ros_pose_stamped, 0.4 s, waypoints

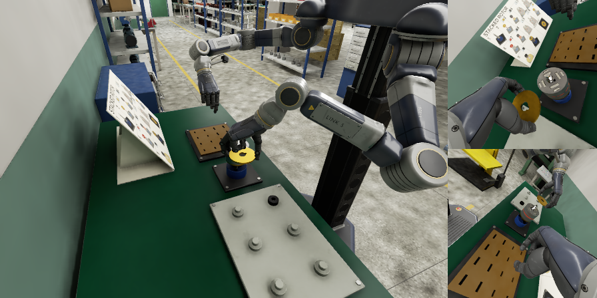R 479 -231 154, 0 0 -100, 0 100 0, 14, tips 15 27 124, 15 67 125, 6 43 74, -10 40 66, -21 39 59. L 502 114 159, 0 0 -100, -79 61 0, 72, tips 16 -3 125, 24 -90 126, 6 -91 125, -10 -42 56, -22 -42 51. Base. Camera 745 612 564, -28 -77 -58, -94 35 -1
right_pose: {position: {x: 0.4787, y: -0.2306, z: 0.1545}, orientation: {x: -0.001, y: -1.000, z: -0.002, w: 0.002}}
right_gripper: {position: 0.0136}
right_thumb: {thumb_x: 0.0147, thumb_y: 0.0267, thumb_z: 0.1243}
right_index: {index_x: 0.0150, index_y: 0.0673, index_z: 0.1255}
right_middle: {middle_x: 0.0062, middle_y: 0.0433, middle_z: 0.0741}
right_ring: {ring_x: -0.0100, ring_y: 0.0399, ring_z: 0.0660}
right_little: {little_x: -0.0215, little_y: 0.0394, little_z: 0.0591}
left_pose: {position: {x: 0.5022, y: 0.1136, z: 0.1586}, orientation: {x: 0.443, y: -0.897, z: -0.002, w: 0.000}}
left_gripper: {position: 0.0722}
left_thumb: {thumb_x: 0.0156, thumb_y: -0.0032, thumb_z: 0.1252}
left_index: {index_x: 0.0240, index_y: -0.0903, index_z: 0.1258}
left_middle: {middle_x: 0.0058, middle_y: -0.0906, middle_z: 0.1254}
left_ring: {ring_x: -0.0101, ring_y: -0.0420, ring_z: 0.0561}
left_little: {little_x: -0.0220, little_y: -0.0422, little_z: 0.0510}
base: {forward: 0.0000, left: 0.0000, turn_left: 0.000}

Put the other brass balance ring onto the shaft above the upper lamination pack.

right_pose: {position: {x: 0.4791, y: -0.2305, z: 0.1548}, orientation: {x: 0.000, y: -1.000, z: -0.001, w: 0.001}}
right_gripper: {position: 0.0134}
right_thumb: {thumb_x: 0.0146, thumb_y: 0.0269, thumb_z: 0.1243}
right_index: {index_x: 0.0148, index_y: 0.0669, index_z: 0.1254}
right_middle: {middle_x: 0.0059, middle_y: 0.0440, middle_z: 0.0736}
right_ring: {ring_x: -0.0101, ring_y: 0.0398, ring_z: 0.0660}
right_little: {little_x: -0.0214, little_y: 0.0397, little_z: 0.0592}
left_pose: {position: {x: 0.4825, y: 0.0321, z: 0.1752}, orientation: {x: 0.418, y: -0.908, z: 0.002, w: 0.001}}
left_gripper: {position: 0.0577}
left_thumb: {thumb_x: 0.0166, thumb_y: -0.0492, thumb_z: 0.1172}
left_index: {index_x: 0.0217, index_y: -0.0666, index_z: 0.1239}
left_middle: {middle_x: 0.0059, middle_y: -0.0670, middle_z: 0.1213}
left_ring: {ring_x: -0.0101, ring_y: -0.0430, ring_z: 0.0561}
left_little: {little_x: -0.0217, little_y: -0.0422, little_z: 0.0509}
base: {forward: 0.0001, left: 0.0000, turn_left: 0.000}
